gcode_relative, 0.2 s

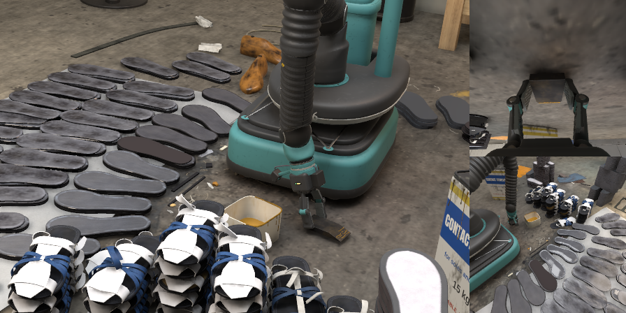R 380 128 28, 8 35 -93, -98 21 0, 54. Camera 2061 568 1044, -83 -33 -44, -40 91 6

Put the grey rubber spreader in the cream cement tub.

G91 G1 X2.5 Y-1.8 Z31.1 A-0.8 B0.3 C-3.9 S44.2
